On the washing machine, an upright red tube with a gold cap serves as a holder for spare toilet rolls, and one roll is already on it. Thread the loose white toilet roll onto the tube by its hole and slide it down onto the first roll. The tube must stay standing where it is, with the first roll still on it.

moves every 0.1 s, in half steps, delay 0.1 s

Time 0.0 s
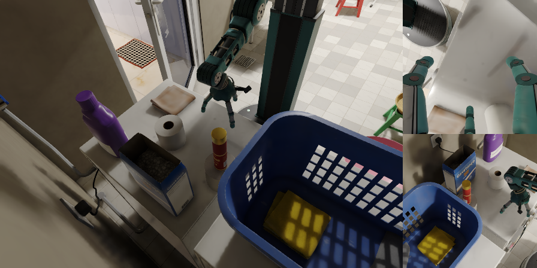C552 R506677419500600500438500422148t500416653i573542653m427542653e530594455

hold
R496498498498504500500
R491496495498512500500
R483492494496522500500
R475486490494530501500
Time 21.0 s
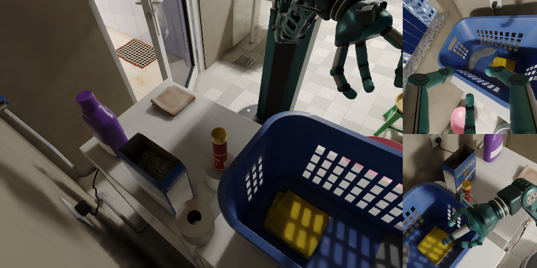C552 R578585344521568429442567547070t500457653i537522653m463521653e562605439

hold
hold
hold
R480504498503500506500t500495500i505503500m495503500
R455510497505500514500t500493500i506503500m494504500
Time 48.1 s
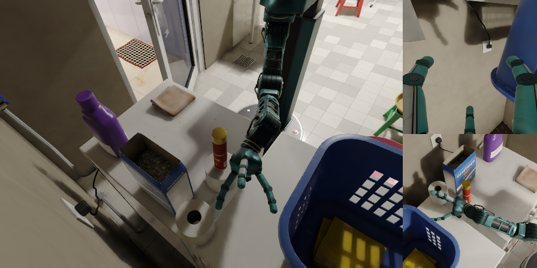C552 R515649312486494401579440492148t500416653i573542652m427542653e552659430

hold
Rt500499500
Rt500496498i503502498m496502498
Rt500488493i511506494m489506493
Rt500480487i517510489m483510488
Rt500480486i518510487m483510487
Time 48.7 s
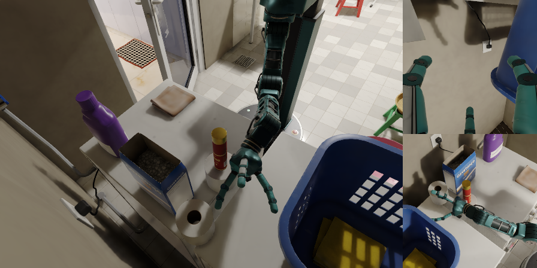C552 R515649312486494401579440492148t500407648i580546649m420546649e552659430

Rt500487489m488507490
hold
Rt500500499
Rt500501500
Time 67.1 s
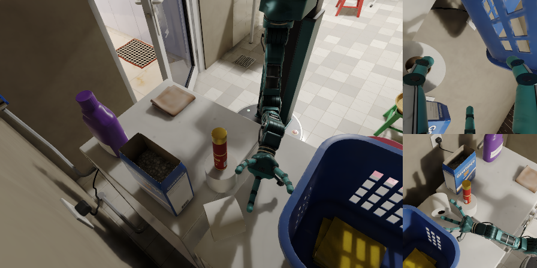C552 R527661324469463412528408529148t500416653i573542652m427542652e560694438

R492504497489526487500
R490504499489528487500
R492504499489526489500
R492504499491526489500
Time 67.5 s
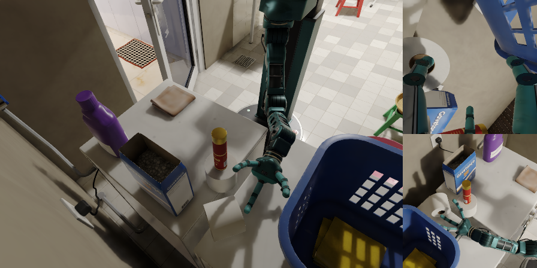C552 R524661324452460422525408531148t500416653i573542652m427542652e563691436

R490502497491524489500
R485500493493514493500
R479500492
R475498489
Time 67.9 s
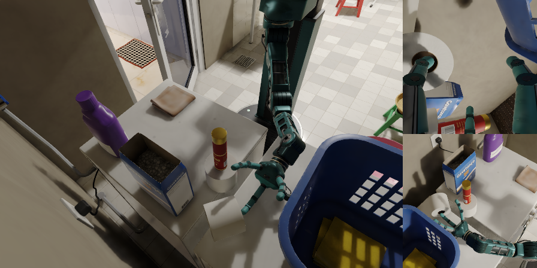C552 R522662323438459433525409533148t500416653i573542652m427542652e566683432

R475498487
R476498486
R477500488
R479498490
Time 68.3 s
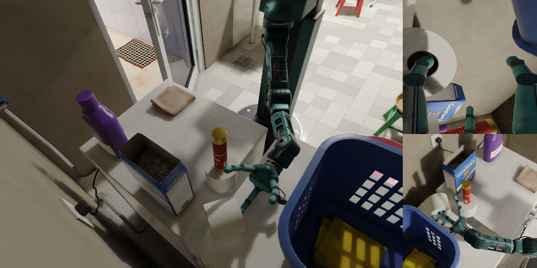C552 R516661320438459433524409534148t500416653i573542652m427542652e563676430

R483498492
hold
hold
hold
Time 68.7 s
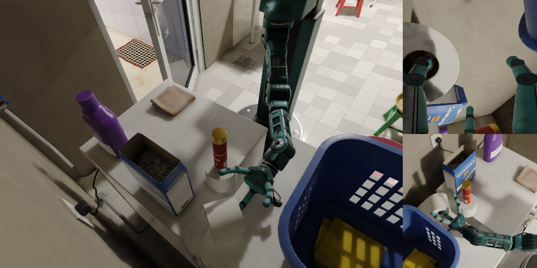C552 R513661319438459433524409533148t500416653i573542652m427542652e561670429

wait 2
R500494500
R502486502
R502482504
R502484504
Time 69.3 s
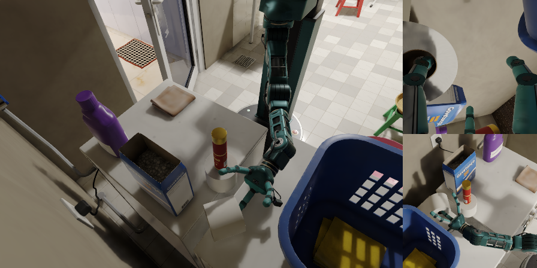C552 R513660319438459433524409533148t500416652i573542652m427542652e561670429

R504488504502500502500
R511496505504500502500
R517500508504500504500
R521498508507500505500
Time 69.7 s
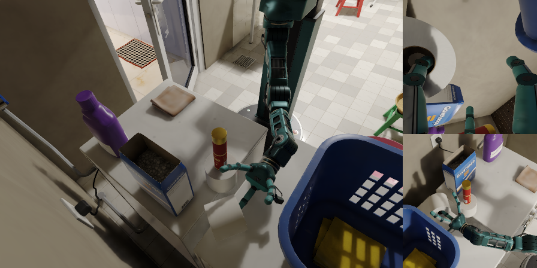C552 R515658320438460432525408531148t500415652i573542652m427542652e562674430

R523498510509498505500
R525496511509498505500
R525498513509498507500
R525498513507498507500
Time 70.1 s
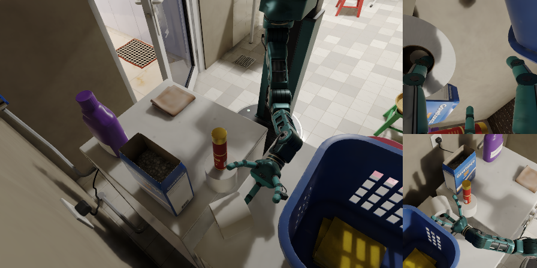C552 R520657322441462429528407525148t500415652i573542652m427542652e565681431

R524498514504500504500
R522498516504500500500
R518496516
R513498513502500498500
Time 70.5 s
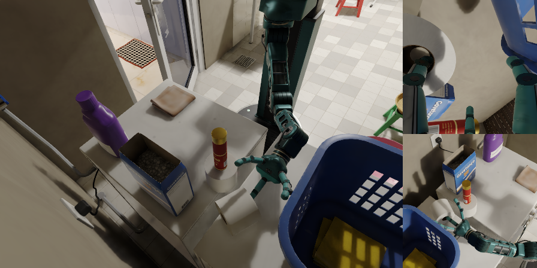C552 R525657325442465427530407521148t500415652i573542652m427542652e567685433

R509498507t500502500
hold
Rt500502501
Rt500502501
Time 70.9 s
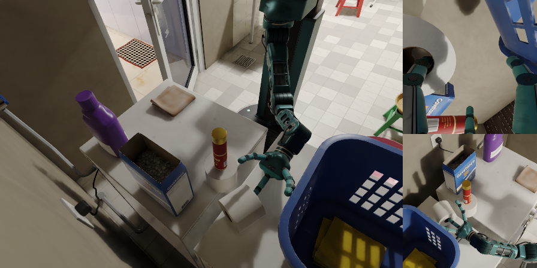C552 R527657326442466426529407521148t500416652i573542652m427542652e568686433

hold
hold
R507500505500502500500
R515498513500504498500t500501501
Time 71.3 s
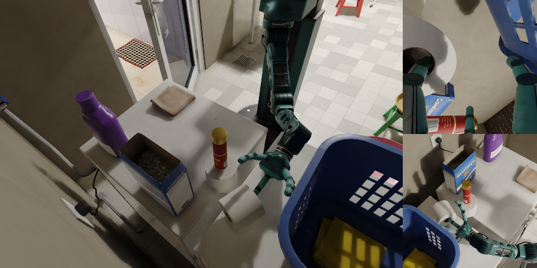C552 R527657327441466427529407521148t500417652i573542652m427542652e569686433

R522498522499506494500
R527498527499508492500
R527498529499508492500t500501500
R525496532499508492500
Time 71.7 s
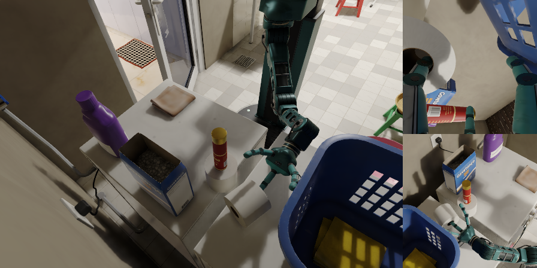C552 R532657331437468429526405520148t500416653i573542652m427542652e572688434

R525496532499508494500
R523496530499508494500
R519498526499508494500t500501500
R514498519500506496500i498499500m502499500
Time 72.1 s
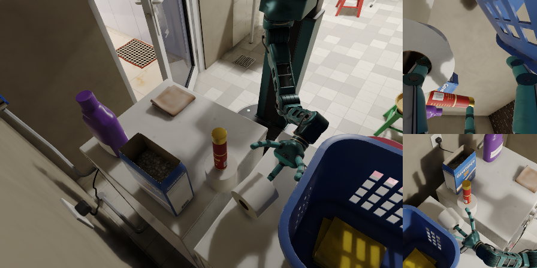C552 R538657339431472434521404518148t500416652i573542652m427542652e577691436

R507504507500502496500t500504501i494496502m506497502
R498510500502502496500t500510503i487492504m513493504
R496512498t500518505i477487506m522487506
R496510496504500498500t500518504i477487504m523487504
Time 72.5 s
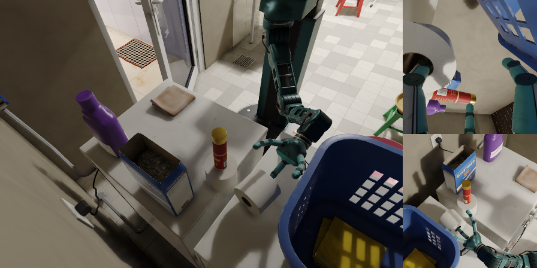C552 R538658340429474435519403517134t500422654i564537655m436537655e578691436

R498510496504500496500t500519503i477487502m523487502
R498506498t500511501i487492501m513492501
R498506498502500498500t500508500i491495500m509495500
R496506498504500498500t500481495i521512495m479512495
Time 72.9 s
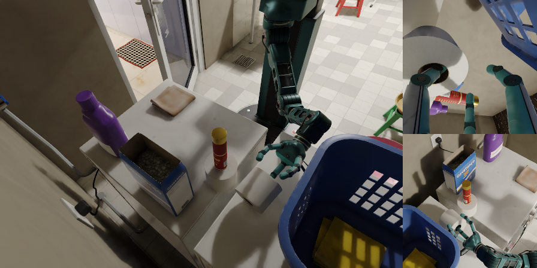C552 R538660339428477434517403515082t500442658i539522658m461523659e578691436

R496504496504500496500t500485493i523513494m478513494
R496504496504500496500t500508495i498499495m502499495
R498504498504500498500t500520498i492495497m508495497
R498504498504500498500t500507500i505503499m494503499
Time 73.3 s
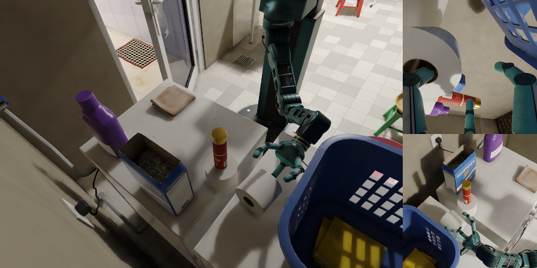C552 R537662338428481434514402512094t500441652i546527653m453527654e577690435

R498504498t500493500i510506499m490506499
R498506498502500496500t500494500i504502499m496502499
R498506498504500496500t500496500i500500499m500500499
R496504498504502498500t500503500
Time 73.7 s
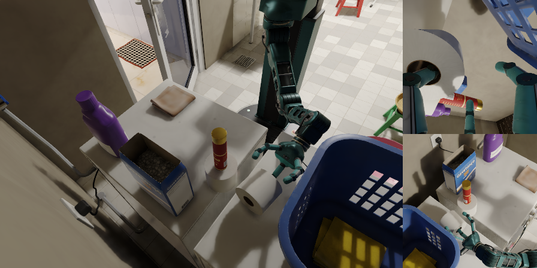C552 R536663338427484433512401510109t500436652i554531652m446531653e577689434

R496504498504502498500t500504500i499499500m501500500
R498504498502500496500t500510500i493496500m507496500
R498506498502500496500t500501500i498499500m501499500
R498506498504500498500t500502500i496497500m504498500
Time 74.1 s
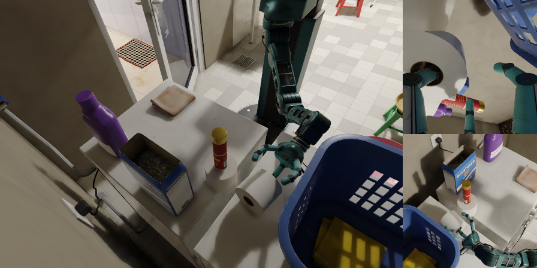C552 R536664337426487434510401509099t500443652i550529652m449529653e576687434

R498504498504500498500m503498500
R498504498504500496500t500502500i496497500
R498506498504500496500t500503500m504498500
R498506498t500503500i496497500m504498500
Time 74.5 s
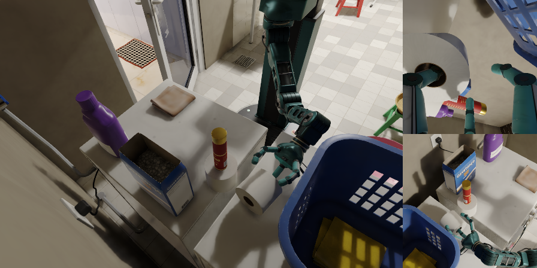C552 R535665337426491433507400506093t500444652i547527652m452527653e576686433

R498506498502500498500t500504500i496498500m504498500
R498506498504500496500t500505500i496497500m504498500
R498504498504500496500t500505500i496498500m504498500
R500504498504500498500t500505500i496498500m504498500
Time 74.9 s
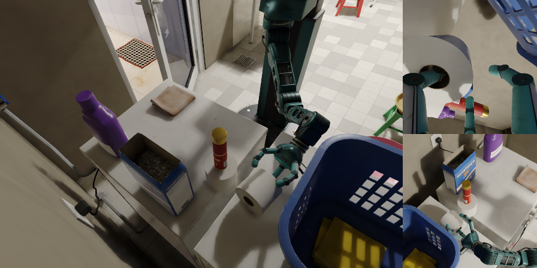C552 R535667337426494433505400504084t500449652i543525652m456525653e576686433

R500504500504500498500t500505500i496498500m504497500
R500506500502500496500t500505500i496498500m504497500
R498506498502502496500t500505500i496498500m504497500
R498506498504500498500t500505500i496497500m505497500
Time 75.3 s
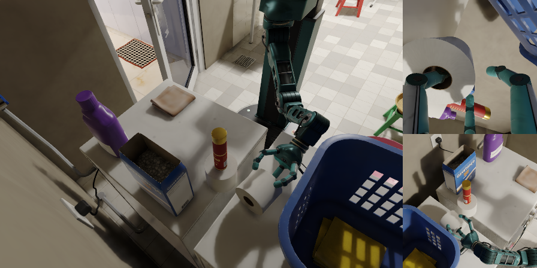C552 R535668336425497433502400502073t500455652i538522652m461522653e575685433

R498504498504500498500t500505500i496498500m505497500
R498504500504500496500t500502500i497498499m504498499
R500502500t500509498i488493497m511493497
R500500500500500500500t500502500i499499500m501500500
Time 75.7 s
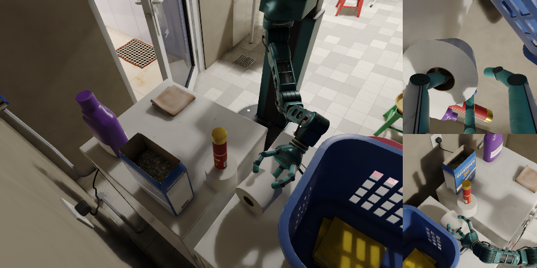C552 R534669336425501433500400499062t500460652i534519652m467519652e575683432

hold
Rt500497501
hold
hold
R500502500t500502500i498499500m502499500
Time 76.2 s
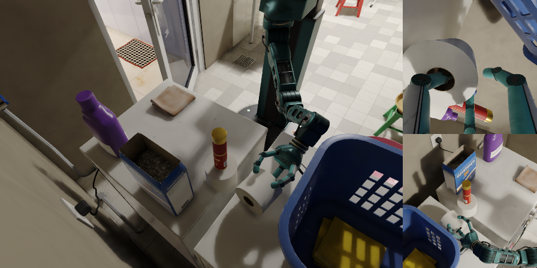C552 R534669336425500433500400500060t500462652i533519652m467519652e575683432

R500504502500498500500i497498499m504498499
Rt500506499i492496498m508495498
R498502502500498500500t500504500i497498500m503498500
R498504502500498500500t500504500i498499501m503498501
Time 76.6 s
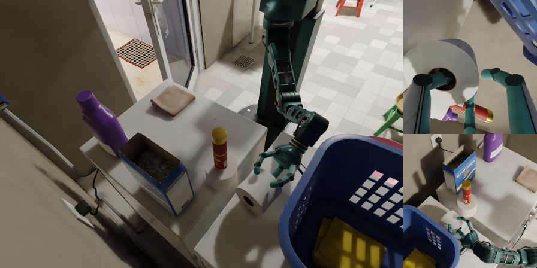C552 R534669336426500433500400500049t500466652i528516651m472516651e575684432

R500504502500498500500t500503500i498499501
R500502502t500501500i499499500m502499500
Rt500505499i494496498m506496498
Rt500499500i500500501m501500500
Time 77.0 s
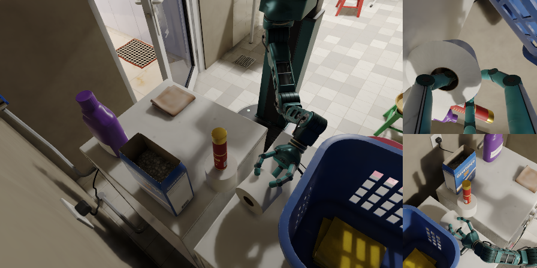C552 R534670337427500432500400500045t500469652i526515652m474515652e575685433

Rt500502499i496498499m504498499
Rt500505499i493496498m507496498
Rt500507498i491495497m509495497
Rt500507498
hold
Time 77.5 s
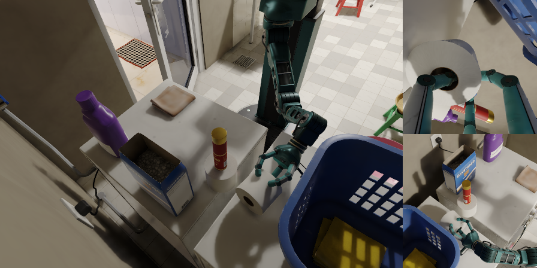C552 R534670337427500432500400499037t500471652i522513651m478512651e574685433

Rt500507498
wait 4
R500496500
hold
hold
